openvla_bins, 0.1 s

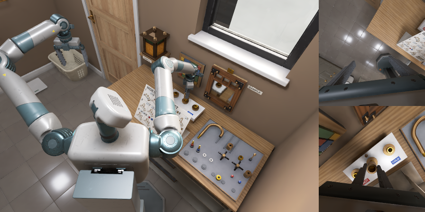R 213 -89 1524, -2 63 78, 2 78 -63, 38. L -508 -258 1179, -2 63 78, 100 3 1, 128. Base. Camera 1279, 2 -63 -78

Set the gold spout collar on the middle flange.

128 133 134 128 128 128 0 128 128 128 128 128 128 255 128 128 128
